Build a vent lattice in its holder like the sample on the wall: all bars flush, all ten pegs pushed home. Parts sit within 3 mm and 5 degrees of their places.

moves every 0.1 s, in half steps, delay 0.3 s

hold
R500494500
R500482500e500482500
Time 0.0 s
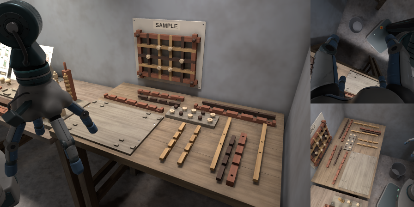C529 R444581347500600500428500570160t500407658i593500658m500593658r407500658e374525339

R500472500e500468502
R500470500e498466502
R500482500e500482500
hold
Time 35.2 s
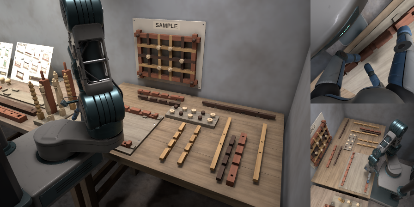C529 R438636449502600503541496591023t500480656i619500642m500522657r381500642e455518398

R606498468503468497500e493502459
R605502466504466499500e500504471
R606500468504466499500e506506482
R606500468503464497500e516506490
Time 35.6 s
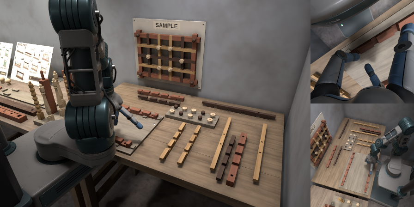C529 R459634442501600506521494597026t500477657i624500638m500523657r376500639e455518386

R605500466503464497500e526506496
R606500468504462499500e535508500
R608500468504462499500
R606500468502464500500
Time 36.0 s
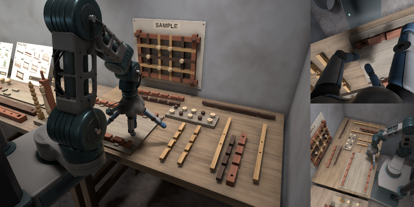C529 R482634435499600509495491599026t500477657i624500638m500523657r376500638e458519383

R606500468502464500500
R606500468504462499500
R606502468504462499500
R606502470502464500500
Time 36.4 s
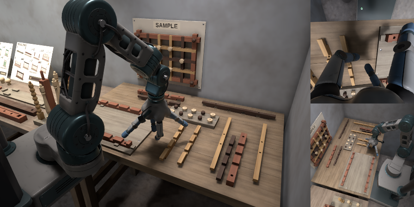C529 R505634428495599511469488594026t500477657i624500638m500523657r376500638e469523384

R606500470502466500500
R606500468502466502500
R606500468502466502500
R606502470502468502500e573554498
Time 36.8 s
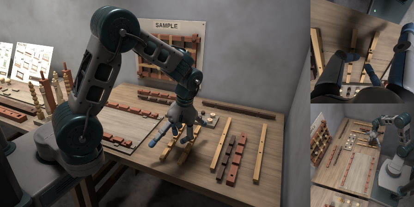C529 R527634421491599512444485582026t500477657i624500638m500523657r376500638e484529385

R604502471502470500500
R602504469502472500500
R600508472502474502500
R589512476502478502500
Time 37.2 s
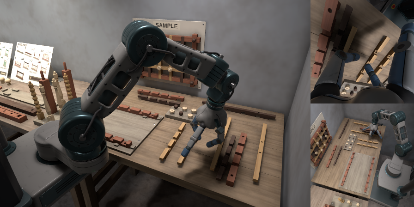C529 R550634414486598511426482565026t500477657i624500638m500523657r376500638e500540385

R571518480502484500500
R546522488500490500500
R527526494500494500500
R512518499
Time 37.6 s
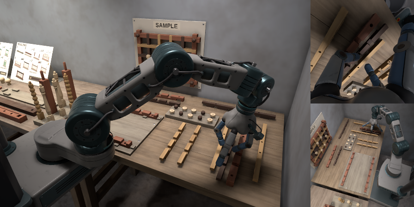C529 R569636407483598510415480550026t500477657i624500638m500523657r376500638e516554386

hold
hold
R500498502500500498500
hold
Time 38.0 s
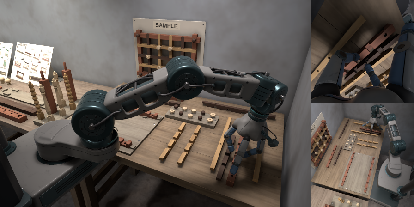C529 R574641406482598510414479546026t500477657i624500638m500523657r376500638e519559387

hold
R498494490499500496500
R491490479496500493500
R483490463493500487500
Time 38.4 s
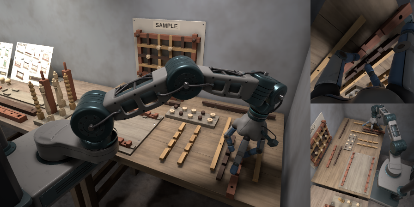C529 R574640406482598509413480546026t500477657i624500638m500523657r376500638e518559387

R482496455490500484500
R479498453490500482500e445474473
R483500459492498483500
R487504470493498489500
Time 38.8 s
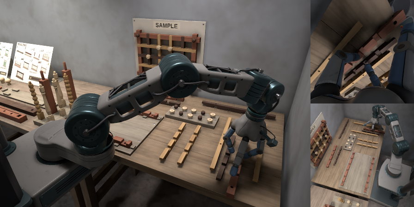C529 R572639400489599506412488547026t500477657i624500638m500523657r376500638e510554382

R492510481494500493500
hold
hold
hold
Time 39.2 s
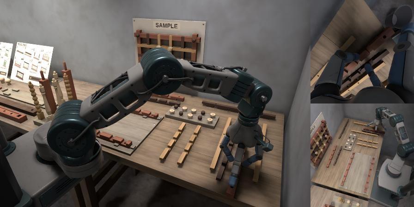C529 R569640392499600501411499546026t500477657i624500638m500523657r376500638e503550379

hold
R500500500
R500502500
R500512500
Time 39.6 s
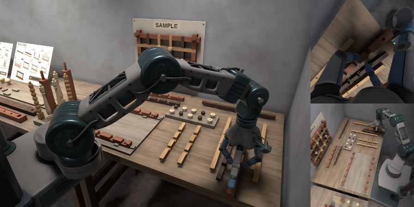C529 R569640392500600500412500547026t500477657i624500638m500523657r376500638e503550379

R500522500
R500528500
R500528500
R500522500
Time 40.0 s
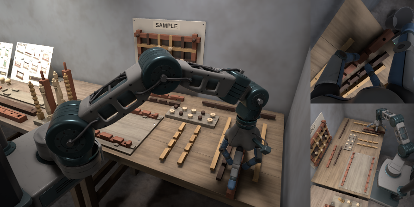C529 R569643392500600500412500547026t500477657i624500638m500523657r376500638e503551379

R500514500502500500500
R498508500
hold
hold
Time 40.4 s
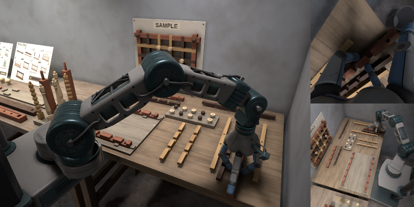C529 R569647392500600500411500546026t500477657i624500638m500523657r376500638e505553379

Rt500504500m500496500
hold
Rt500504500
Rt500501500m500499500
Rt500511494i498500501m500483491r502500501
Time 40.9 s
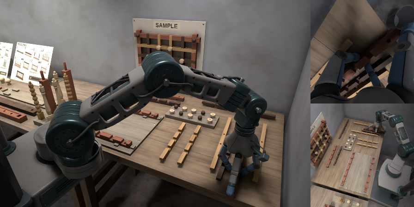C529 R569648392500600501412500547024t500479657i624500638m500521657r376500638e504553379

Rt500522487i495500504m500467479r505500504
Rt500527482i493500506m500460470r507500506
Rt500527483i493500505m500460469r507500505
Rt500526482i493500505m500459467r507500505
Rt500526483i493500505r507500505
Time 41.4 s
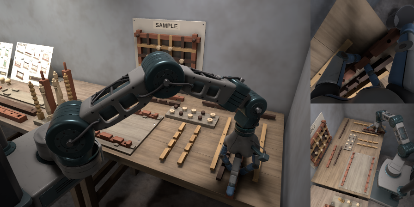C529 R569648392500600500412500547018t500482656i621500641m500519657r379500641e504553379

Rr507500505
R500496500
R500476500
R497454503m500458466r507500505
R477438515
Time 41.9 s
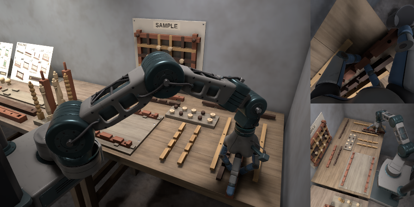C529 R569648392500600501411500547017t500483655i619500642m500519657r383500643e504553378

R455434528
R432448544500500502500e446456506
R417468551e440462507
R408484557
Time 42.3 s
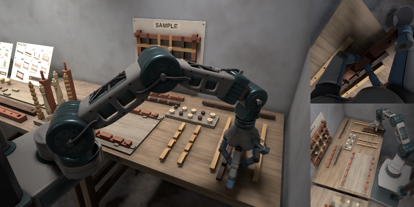C529 R566638394500600501412500547017t500483655i619500642m500519657r384500644e499545379

R407492560501500504500
R407498560
R407500560
R407498560501500504500
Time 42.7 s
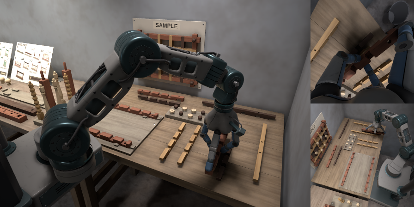C529 R548632405500600501412500547017t500483655i619500642m500519657r384500644e485537381

R407498560
R409500559e452486513
R406500558503500503500
R406498558
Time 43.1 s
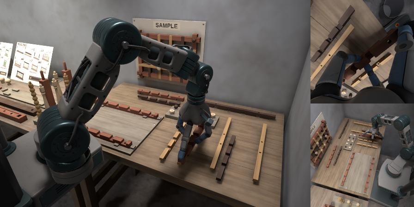C529 R528632418498600501412498547017t500483655i619500642m500519657r384500644e475530385

R409500559
R407500562501498504500
R406500558
R410502557e471498519
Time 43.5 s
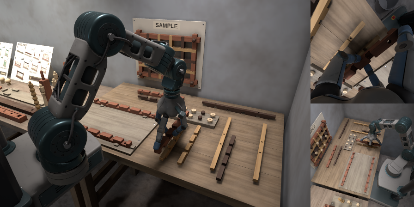C529 R509632431497600502412497547017t500483655i619500642m500519657r384500644e466527388

R416506554500500502500e474504520
R425510548
R437514541503500503500
R457520528
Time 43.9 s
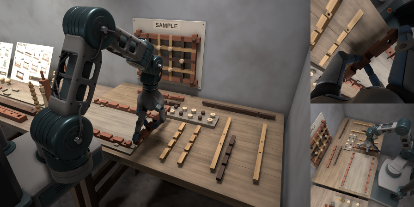C529 R489632443496600502412496547017t500483655i619500642m500519657r384500644e459527392

R475524516
R489516507
Rt500525484m500458465r507500505
hold
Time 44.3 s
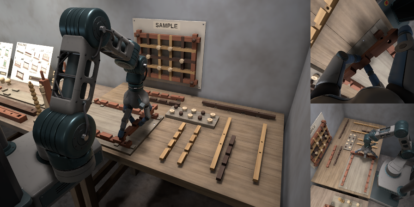C529 R477636451495600503412494547017t500483655i619500642m500519657r384500644e458527396

hold
R502502500502500502500
R502508498505500505500
R502510498508500507500
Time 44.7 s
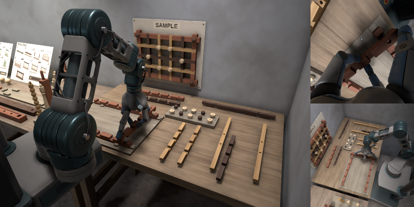C529 R477637451495600503412494547017t500483656i619500642m500518657r384500645e458528397

R502510500
R502510500
R500510500
R500512500
